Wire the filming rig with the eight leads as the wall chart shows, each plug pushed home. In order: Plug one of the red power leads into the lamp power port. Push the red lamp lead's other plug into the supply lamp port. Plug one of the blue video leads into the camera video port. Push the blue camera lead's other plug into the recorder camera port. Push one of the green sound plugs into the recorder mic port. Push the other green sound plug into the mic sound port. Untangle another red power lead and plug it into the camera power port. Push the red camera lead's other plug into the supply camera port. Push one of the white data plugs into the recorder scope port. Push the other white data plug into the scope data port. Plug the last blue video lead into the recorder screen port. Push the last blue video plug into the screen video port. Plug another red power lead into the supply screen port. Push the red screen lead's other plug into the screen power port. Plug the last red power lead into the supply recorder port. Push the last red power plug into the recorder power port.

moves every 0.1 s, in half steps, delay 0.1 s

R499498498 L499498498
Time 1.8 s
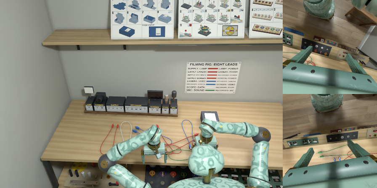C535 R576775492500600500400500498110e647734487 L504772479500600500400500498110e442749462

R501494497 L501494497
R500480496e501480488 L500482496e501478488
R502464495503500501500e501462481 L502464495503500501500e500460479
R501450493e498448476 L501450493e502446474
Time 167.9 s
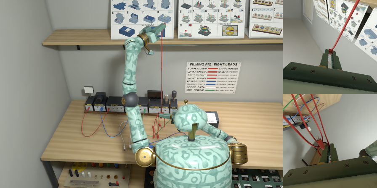C535 R516754564402492518483485403005e629795533 L522608573576472559442511581011e474693522

hold
hold
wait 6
R499496498496498500500
R499492498492498502500
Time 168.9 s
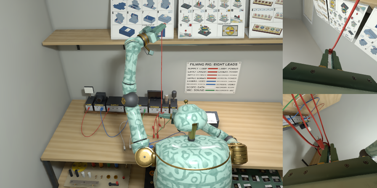C535 R516754564402492518483484403005e629795533 L522608573576472559442511581011e474693522

R501490497480498504500
R502490495469498505500
R501490493463498506500
R498492492464498508500
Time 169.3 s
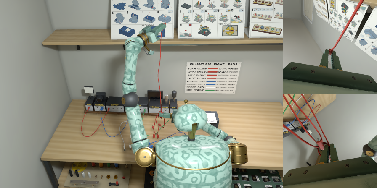C535 R516752563402492517486468406005e629794534 L522608573576472558442511581011e474693522

R499492494467498506500
R500494496473498505500
R501494497480500504500
R499496498488500502500
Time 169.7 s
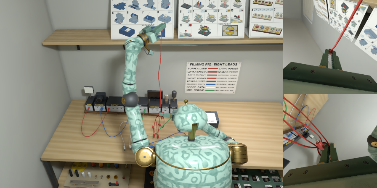C535 R516751562402492517490447416005e627796533 L522608573576472559442511581011e474693522

R499498498494500501500
hold
hold
hold
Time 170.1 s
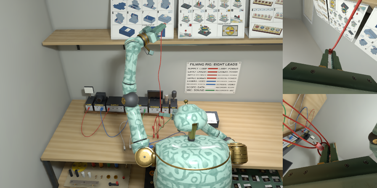C535 R516751562402492518490443419005e626797533 L522608573576472559442511581011e474693522

hold
hold
hold
hold
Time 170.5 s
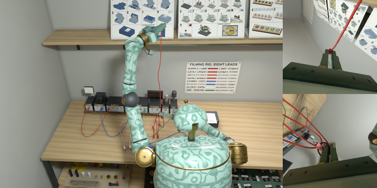C535 R516751562402492518490443418005e626797533 L522608573576472559442511581011e474693522

hold
hold
hold
hold
hold
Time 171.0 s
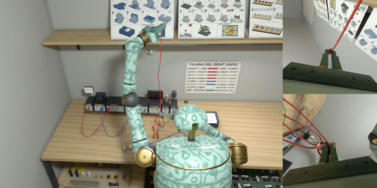C535 R516751562402492518490443418005e626797533 L522608573576472559442511581011e474693522

L501498497
L501496497
L500494496
Le506500506
L501494497
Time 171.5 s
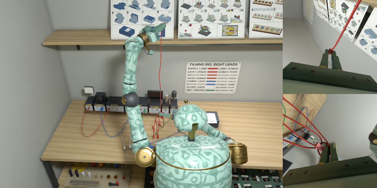C535 R516751562402492518490443418005e626797533 L522608573576472558442511581011e475692521

L502494499
Re499500494 L501494497e503496501
L499492498e503496501
L500490496e504494500
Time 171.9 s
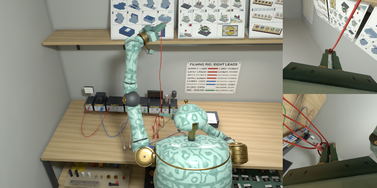C535 R516751562402492518490443419005e626796532 L522607573576472559442511581011e476692522

L501492497e504494500
L500490500e504494495
L500490500e504492495
L501490497e504492498
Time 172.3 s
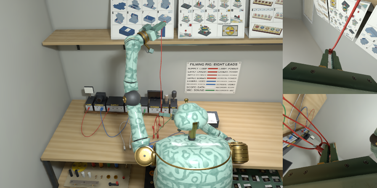C535 R516751562402492518490443418005e626795530 L522605573576472559442511581011e477690522

L503488496502500499500e504492498
L501488497e504490498
L499488498e505490497
R501500497 L499488498e505488497
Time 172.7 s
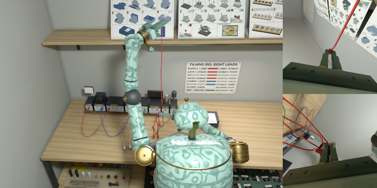C535 R516751562402492518490443418005e627793529 L522603573576471558442511581011e477688521

L501488497e505488497
L501488497e504488495
Re503488494 L500488500e504488495
L499488498e504488495
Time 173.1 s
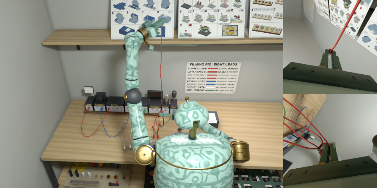C535 R516751562402492518490443418005e628792527 L522601573576471558442511581011e479686520

Re503490494 L501488497e504488495
L501488497e504488495
Re502490492 L502488499e504486495
L501488497e503488496
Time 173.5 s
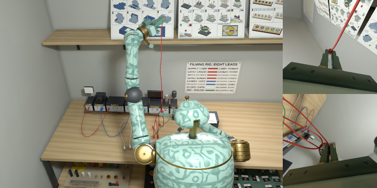C535 R516751562402492518490443418005e628789526 L522598573576471558442511581011e479683519

L501488497e503488496
L499488498e505488497
L499488498e505488497
L501490497e504488498
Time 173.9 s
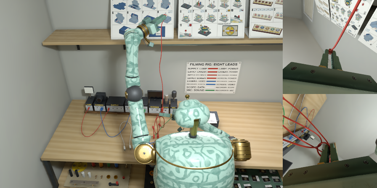C535 R516751562402492518490443419005e629788525 L522596573576471558442511581011e480681518

L502490499e504488495
L500490500e504488495
L499490498e504488495
R501498497 L501490497e503490496
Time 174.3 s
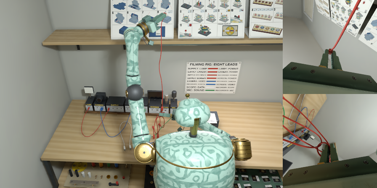C535 R516751562402492518490443419005e629786523 L522594573576471558442511581011e481678518

R501498497500498500500 L501490497e503490496
L501492497e504492498
L500494500e504492498
L500494500e502492499
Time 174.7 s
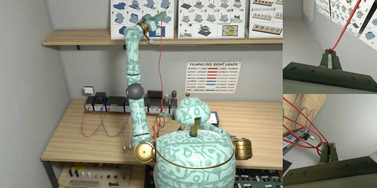C535 R516751562402492517490443418005e629784523 L522592573576471558442511581011e482676517

L499492498e503492496
L500492496e503492496
L501494497e504494498
Le503496501
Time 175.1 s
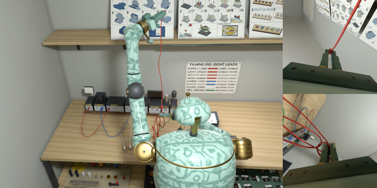C535 R516751562402492517490443418005e630783522 L522591573576471558442511581011e482675516

L502498499
L501496497
hold
hold
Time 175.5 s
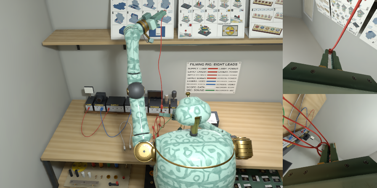C535 R516751562402492517490443418005e630783522 L522591573576471558442511581011e483674516

hold
L500500500
hold
hold
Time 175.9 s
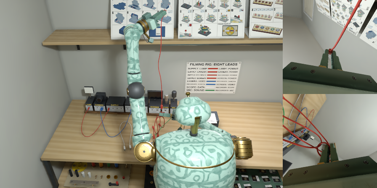C535 R516751562402492517490443418005e630783522 L522591573576471558442511581011e483674516

R506496494503498496500
R515492490509496491500
R530484484516492483500
R542474477523490474500 L501498497
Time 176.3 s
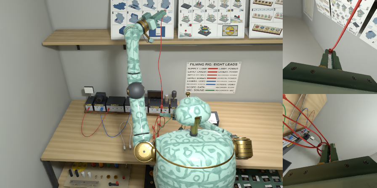C535 R517750561401495516489446417005e631781522 L522591573576471558442511581011e483674516

R554458473528490467500
R561446470532490462500
R562436471532492462500
R558428473529494466500
